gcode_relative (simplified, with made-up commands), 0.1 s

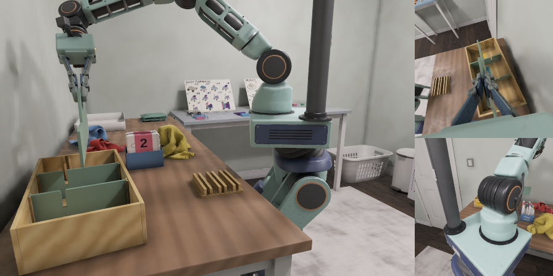R 536 282 271, -31 58 -76, 88 47 0, 5. Base. Camera 117 970 328, 13 -96 -24, -99 -13 -2

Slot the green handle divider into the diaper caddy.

G91 G1 X-1.7 Y21.7 Z0.0 A0.1 B-0.3 C0.8 S0.0
